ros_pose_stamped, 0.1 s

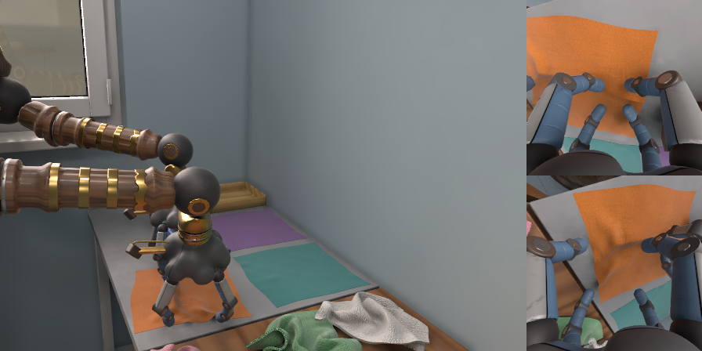R 384 -326 830, 18 33 -93, 94 22 26, 120, tips 0 -70 179, 70 0 179, 0 70 179, -70 0 179. L 444 -168 801, -8 -18 -98, -40 91 -13, 51, tips 0 36 176, 35 0 176, 0 -35 177, -35 0 176. Base. Camera -47 -1023 1341, 63 72 -30, 76 -65 3
right_pose: {position: {x: 0.3836, y: -0.3261, z: 0.8295}, orientation: {x: -0.594, y: -0.782, z: -0.189, w: 0.027}}
right_gripper: {position: 0.1205}
right_thumb: {thumb_x: 0.0000, thumb_y: -0.0701, thumb_z: 0.1788}
right_index: {index_x: 0.0701, index_y: 0.0005, index_z: 0.1788}
right_middle: {middle_x: -0.0002, middle_y: 0.0699, middle_z: 0.1789}
right_ring: {ring_x: -0.0700, ring_y: 0.0001, ring_z: 0.1791}
left_pose: {position: {x: 0.4441, y: -0.1680, z: 0.8011}, orientation: {x: 0.198, y: -0.975, z: 0.080, w: 0.058}}
left_gripper: {position: 0.0512}
left_thumb: {thumb_x: 0.0000, thumb_y: 0.0361, thumb_z: 0.1764}
left_index: {index_x: 0.0346, index_y: -0.0001, index_z: 0.1765}
left_middle: {middle_x: -0.0002, middle_y: -0.0348, middle_z: 0.1765}
left_ring: {ring_x: -0.0351, ring_y: 0.0001, ring_z: 0.1764}
base: {forward: 0.0000, left: 0.0000, turn_left: 0.000}

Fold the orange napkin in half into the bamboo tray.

right_pose: {position: {x: 0.3838, y: -0.3261, z: 0.8297}, orientation: {x: -0.594, y: -0.782, z: -0.189, w: 0.027}}
right_gripper: {position: 0.1210}
right_thumb: {thumb_x: 0.0000, thumb_y: -0.0704, thumb_z: 0.1788}
right_index: {index_x: 0.0706, index_y: 0.0005, index_z: 0.1788}
right_middle: {middle_x: -0.0002, middle_y: 0.0703, middle_z: 0.1789}
right_ring: {ring_x: -0.0704, ring_y: 0.0001, ring_z: 0.1791}
left_pose: {position: {x: 0.4465, y: -0.1668, z: 0.7984}, orientation: {x: 0.197, y: -0.976, z: 0.076, w: 0.049}}
left_gripper: {position: 0.0494}
left_thumb: {thumb_x: 0.0000, thumb_y: 0.0355, thumb_z: 0.1774}
left_index: {index_x: 0.0329, index_y: -0.0001, index_z: 0.1767}
left_middle: {middle_x: -0.0002, middle_y: -0.0328, middle_z: 0.1765}
left_ring: {ring_x: -0.0333, ring_y: 0.0001, ring_z: 0.1766}
base: {forward: -0.0001, left: 0.0001, turn_left: 0.000}
